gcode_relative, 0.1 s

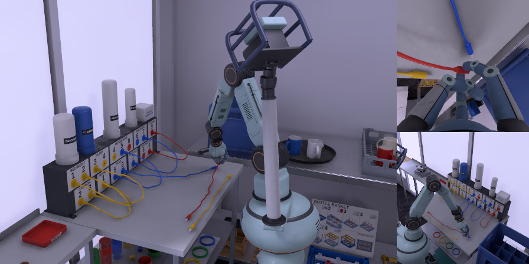R 292 -306 54, 1 -48 -88, 9 -88 47, 19, tips 0 28 102, 12 1 145, -12 1 145. Base. Camera -283 1545 889, 33 -88 -33, -93 -36 2

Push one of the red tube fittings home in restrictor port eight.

G91 G1 X25.6 Y8.8 Z9.2 A-0.4 B2.0 C5.3 S4.3
